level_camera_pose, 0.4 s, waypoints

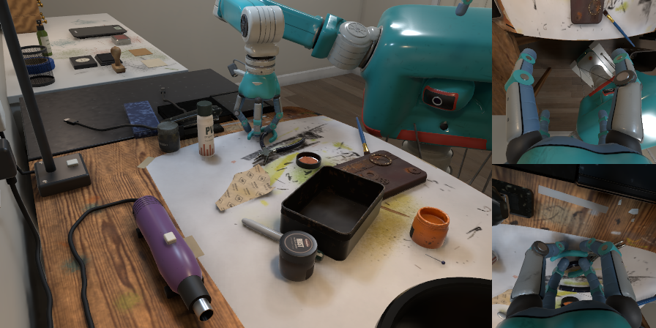R 30 354 745, -1 100 0, 100 1 -9, 27, tips 0 -20 123, 20 0 123, 0 20 123, -20 0 123. L 415 92 620, 0 100 0, -97 0 26, 126, tips 0 73 123, 73 0 123, 0 -73 123, -73 0 123. Camera 369, 1 52 86, 100 -1 0
R508589436499600500600501491027t500500500i500500500m500500500r500500500 L604523405500600500403500526126t500500500i500500500m500500500r500500500

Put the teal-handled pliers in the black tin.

R508591436499600500600501491027
